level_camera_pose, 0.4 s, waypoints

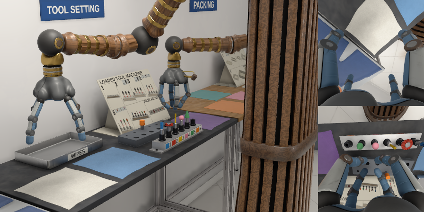R 68 494 2006, 0 100 0, -98 0 -18, 36, tips 0 -28 178, 28 0 179, 0 28 179, -28 0 179. L -333 417 1359, 0 100 0, 55 0 84, 195, tips 0 110 179, 110 0 179, 0 -110 179, -110 0 179. Base. Camera 648, 0 24 97, 100 0 0
R517623752500600500402500482036t500500500i500500500m500500500r500500500 L417604590500600500555500584195t500500500i500500500m500500500r500500500 B500500500

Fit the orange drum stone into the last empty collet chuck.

R480632750500600500402500482037i499500500r499500500
